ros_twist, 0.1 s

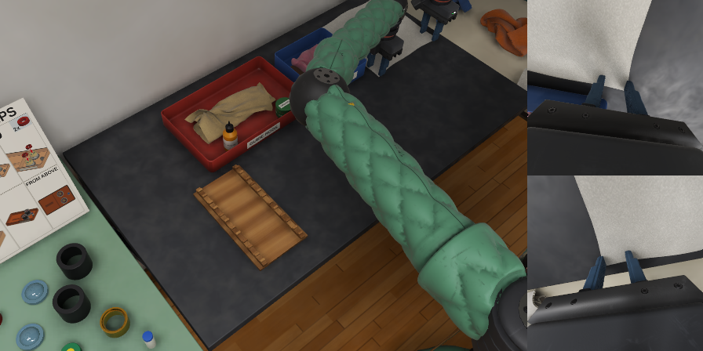R 828 -536 14, 0 0 -100, 100 1 0, 36. L 822 -301 14, 0 0 -100, -100 0 0, 36. Base. Camera 106 683 1091, 46 -37 -81, -62 -78 0

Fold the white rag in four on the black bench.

right_twist: {linear: {x: 0.006, y: 0.002, z: -0.002}, angular: {x: 0.00, y: 0.00, z: 0.00}}
right_gripper: {position: 0.036}
left_twist: {linear: {x: 0.007, y: 0.000, z: -0.002}, angular: {x: 0.00, y: 0.00, z: 0.00}}
left_gripper: {position: 0.036}
cmd_vel: {linear: {x: 0.000, y: 0.000}, angular: {z: 0.00}}
